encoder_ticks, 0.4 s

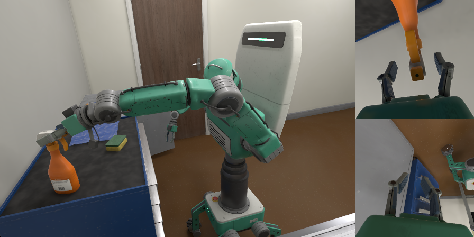R joints 81 111 65 111 -68 -37 -62, 281 -588 593, 37 34 -87, -67 75 0, 31. L joints 145 14 17 62 5 -21 -28, 778 273 1169, 88 -28 -38, 30 95 0, 83. Torso joints 115. Base. Camera 516 936 1439, -19 -90 -39, -97 24 -8
2968,3306,2783,3307,1271,1622,1348,31,3699,2212,2243,2751,2104,1807,1728,83,115,0,0,2048

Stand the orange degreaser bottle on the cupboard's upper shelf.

2968,3306,2783,3307,1271,1622,1348,31,3680,2205,2247,2728,2105,1805,1728,83,115,0,0,2048
